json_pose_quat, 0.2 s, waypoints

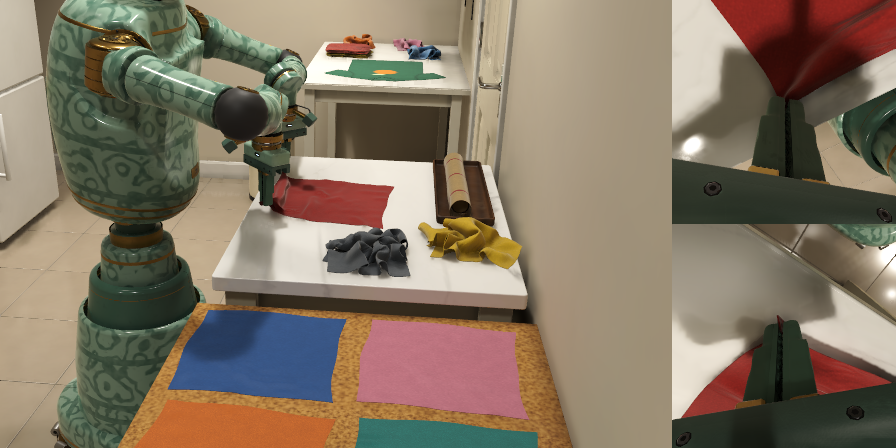R 339 -101 865, -3 0 -100, -70 71 2, 2. L 338 137 867, -2 1 -100, -71 -71 1, 2. Base. Camera 630 -1650 1461, -8 92 -38, 100 9 2
{"right": {"position": [0.339, -0.101, 0.865], "rotation": [0.012, 0.380, -0.925, -0.005], "gripper": 0.002}, "left": {"position": [0.338, 0.137, 0.867], "rotation": [0.000, 0.924, -0.383, -0.008], "gripper": 0.002}, "base": [0.000, 0.000, 0.000]}

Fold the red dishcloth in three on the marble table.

{"right": {"position": [0.348, -0.101, 0.881], "rotation": [0.033, 0.376, -0.926, -0.012], "gripper": 0.000}, "left": {"position": [0.349, 0.136, 0.885], "rotation": [0.007, 0.921, -0.387, -0.031], "gripper": 0.004}}
